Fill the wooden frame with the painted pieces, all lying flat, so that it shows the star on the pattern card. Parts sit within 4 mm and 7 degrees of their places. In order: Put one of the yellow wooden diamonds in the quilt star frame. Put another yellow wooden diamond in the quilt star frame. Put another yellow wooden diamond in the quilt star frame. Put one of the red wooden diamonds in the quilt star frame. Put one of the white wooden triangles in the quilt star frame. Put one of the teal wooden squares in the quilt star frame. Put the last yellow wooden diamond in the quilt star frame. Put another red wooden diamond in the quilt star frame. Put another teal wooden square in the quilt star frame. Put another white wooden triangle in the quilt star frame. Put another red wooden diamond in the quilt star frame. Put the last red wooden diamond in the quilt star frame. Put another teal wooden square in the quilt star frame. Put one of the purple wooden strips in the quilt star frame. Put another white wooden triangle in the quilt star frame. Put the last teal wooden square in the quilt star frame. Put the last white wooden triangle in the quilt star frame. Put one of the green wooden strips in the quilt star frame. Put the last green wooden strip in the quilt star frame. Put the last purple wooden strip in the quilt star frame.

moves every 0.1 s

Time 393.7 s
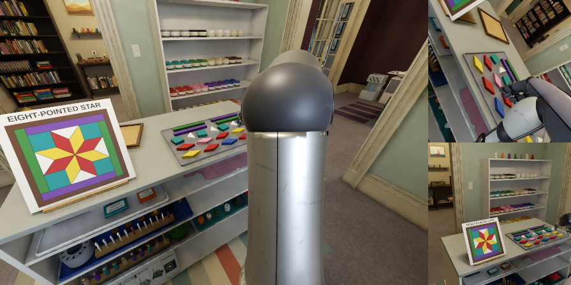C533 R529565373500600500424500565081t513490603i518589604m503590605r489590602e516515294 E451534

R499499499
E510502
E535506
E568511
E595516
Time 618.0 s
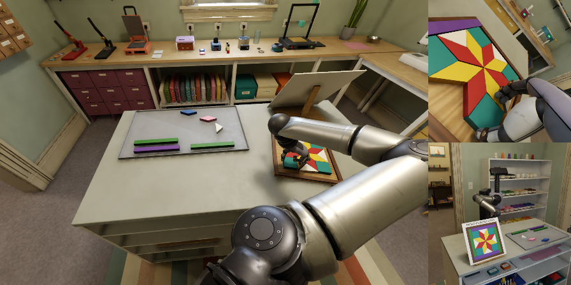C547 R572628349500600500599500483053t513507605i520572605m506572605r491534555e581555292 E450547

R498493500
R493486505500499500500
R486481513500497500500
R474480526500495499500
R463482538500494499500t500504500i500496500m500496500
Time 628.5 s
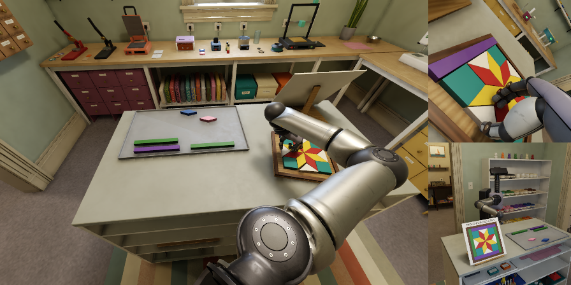C547 R572628365499600500598501482033t513517605i520562606m506562606r491534555e579571301 E450547

Rt500496500i500503500m500503500
R499497500r500500501
R498493500
R491486501500497499500
R481481501500494499500
R463479503500487499500
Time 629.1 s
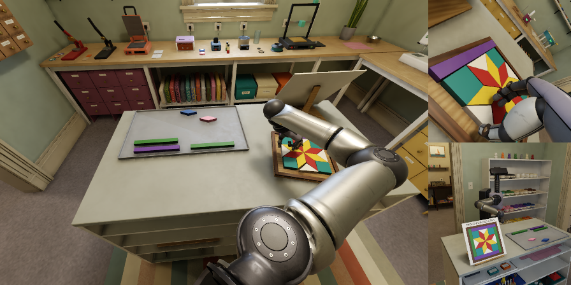C547 R569624365500600500599500485039t512513605i520565606m506565606r491534556e579570301 E450547

R447482505500481500500t500503500i500496500m500497499
R433487507500475500500t500506500i499497500r500500499
R425491508500472500500t500503500i500497500r501500500
R420495508500471500500t500506499i500497499m500497499r500500499
R419498508500470500500t500499500i500499500m500499500r500500501
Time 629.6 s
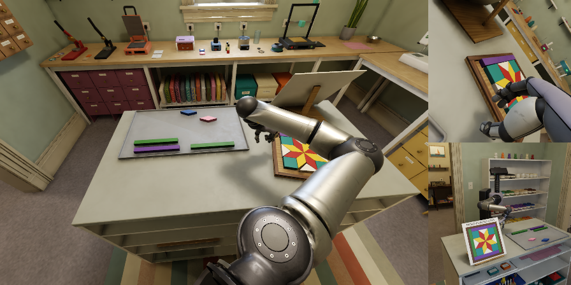C547 R542619368500600500598500520031t513518604i520561605m506562605r492534555e573572310 E450547

R418499508500470500500t500499500
R419500507500470500500i500501500
R419500507500470500500
R419500507500470500500
R419500508500470501500r500500499
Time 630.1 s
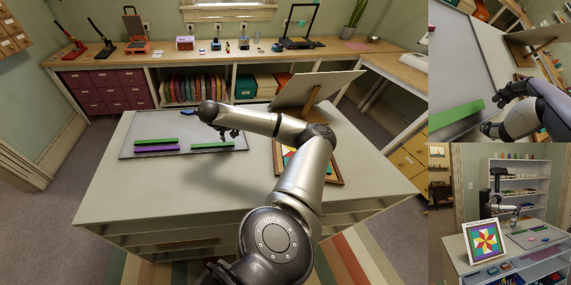C547 R511619371501600500582499557032t512517604i520561605m506562605r491534556e557574325 E450547

R419499508500470501500
R419499508500470501500e451506521
R419499507500470500500e450508518
R419500507500469500500
R420500507500469501500
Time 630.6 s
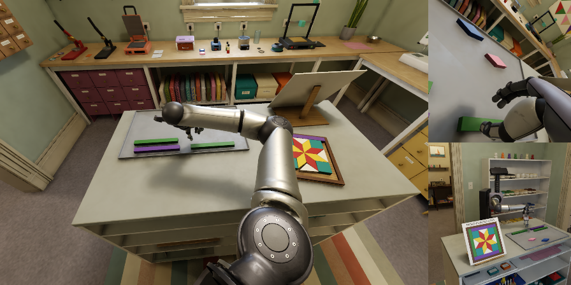C547 R473619374501600499544500590032t512517604i520562605m506562605r491534555e535577334 E450547

R420501508500470501500
R421501508501470501500
R426503507501472501500
R434506506501475501500
R449509505500481501500
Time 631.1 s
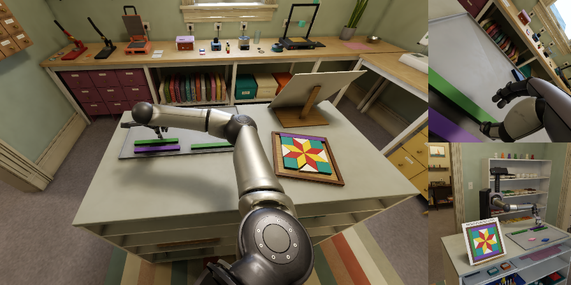C547 R443620377501600499506501600032t513517604i520562605m506562605r491534555e513577336 E450547

R464511503501486501500
R481508502501492501500
R492504501
hold
hold
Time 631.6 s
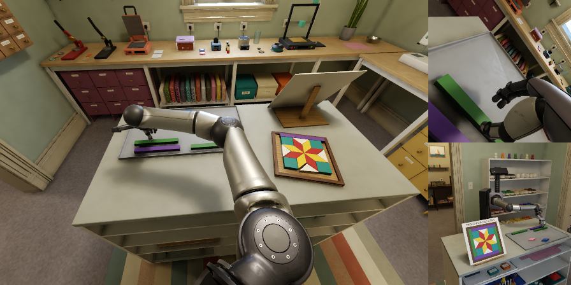C547 R430623379500600500490500599032t512517604i520562605m506562605r491534555e506578335 E450547

hold
hold
R501499498
R502499498
hold
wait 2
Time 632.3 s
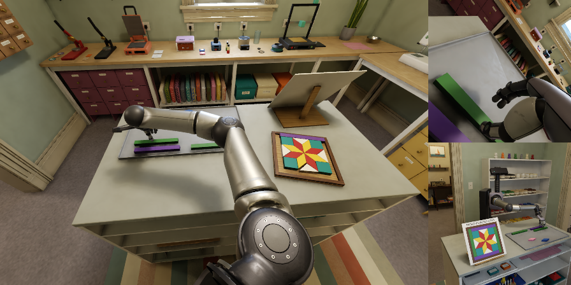C547 R430624379500600500490500599032t512517604i520562605m506562605r491534555e507578335 E450547

hold
R502505498e502506500
R504511499
R504517499
R503519499500500500500t500503500i500497500m500497500
R501517498t500505499i500499500m500498500
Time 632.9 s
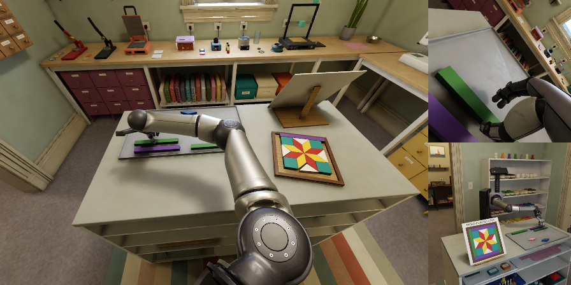C547 R432629379500600500490500599031t513517604i520561605m506561605r491534555e508581335 E450547

R501513499t500503500i500498500m500497500
R500507499t500504500i500496500m500496500
Rm500496500
Rt500504500i500496500m500496500
Rt500504500i500496500m500496500
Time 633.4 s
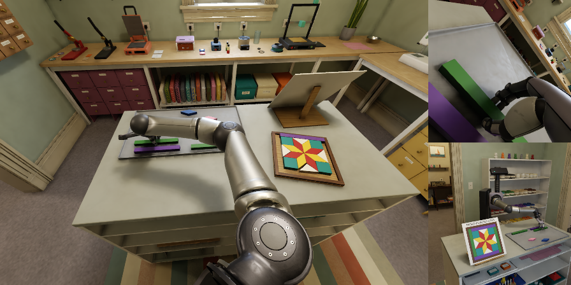C547 R432632379500600500490500599021t513523604i520556605m505556605r491534555e508582335 E450547

Ri500496500m500495500
Rt500500499i499500500m500499500
Rt500506498i499498499m500498499
Rt501512497i499496499m499496498r500500498
Rt501515496i500494498m499494497
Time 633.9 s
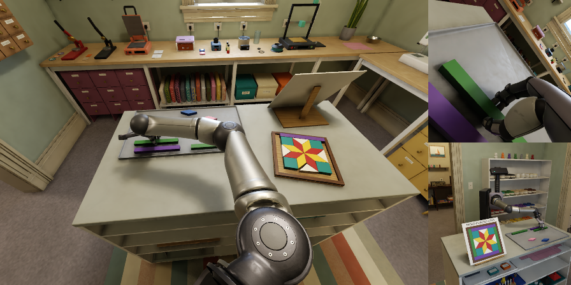C547 R432632379500600500490500599018t513524604i519555605m506554605r491534555e508582335 E450547

R500497499t501513496r500500497
R500487499t501513496i499493498m500493497
R503475498500501500500r500500498
R521471495500506500500r500500498
R542474492500512500500r500500498
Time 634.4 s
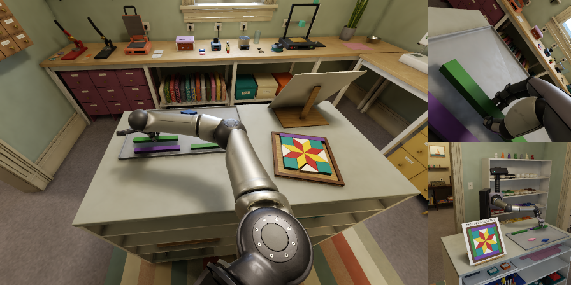C547 R432628378500600500491500600017t513525604i519554605m505554605r491534552e509580335 E450547

R564483490500518500500e552496502
R575489489500522500500r500501498
R581495488500524500500
R582497487500524499500
R582499486499524499500r500501498
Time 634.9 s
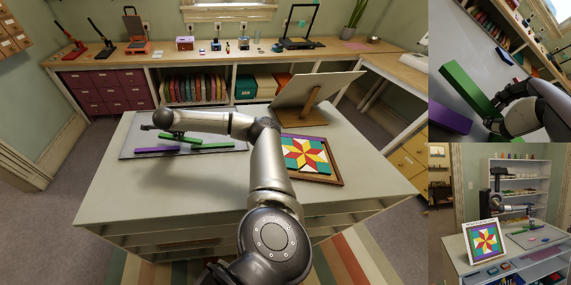C547 R464622374499600500522500598017t513525604i519554605m505554605r491535549e533578334 E450547

R582499486499524499500
R582499487499524499500
R582499487500524499500
R582499487500524499500
R582500487500525499500
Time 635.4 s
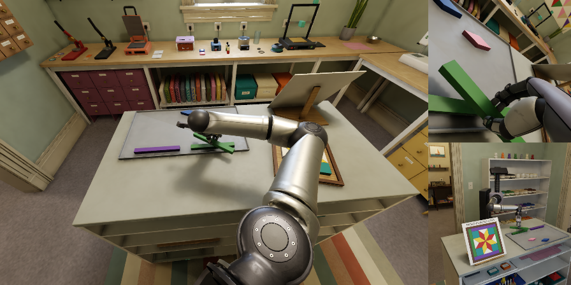C547 R495622370500600500551500586017t513525604i519554605m505554605r491536547e558574324 E450547

R582499487500525500500
R581499487499524500500
R581499487499524500500e539490454
R581499487500524499500
R581499487500524499500
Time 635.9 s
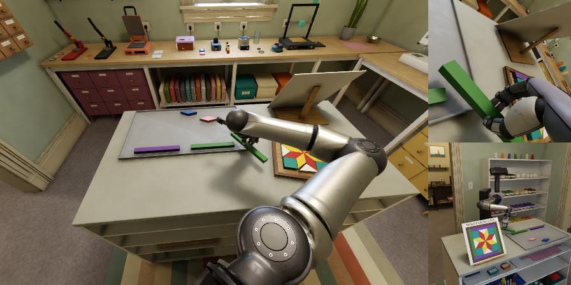C547 R534622365499600500581501559017t513525604i519554605m505554605r491536547e576570306 E450547

R580498488500524499500
R580499488500523499500
R580499487500523499500
R580499487500524499500
R580499487500524500500
